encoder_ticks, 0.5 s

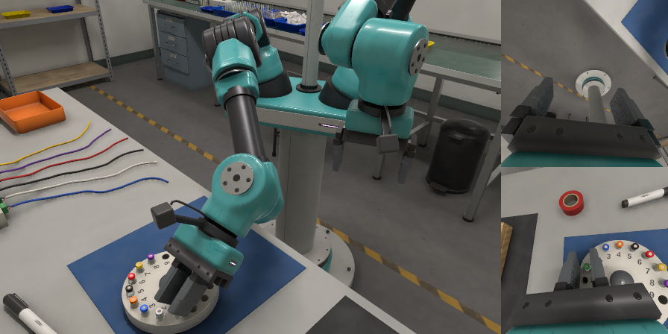R joints -19 83 47 -88 44 -83, 937 39 56, 74 -28 -62, -35 -94 1, 19. L joints -6 37 96 -26 52 23, 654 257 162, 0 0 -100, 0 -100 0, 94. Camera 1232 265 500, -79 -30 -53, -36 93 0
1827,2991,2584,1048,2547,1106,19,1978,2464,3145,1757,2642,2308,94

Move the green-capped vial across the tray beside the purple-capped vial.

1830,3001,2578,1042,2544,1111,19,1978,2464,3145,1757,2642,2308,94
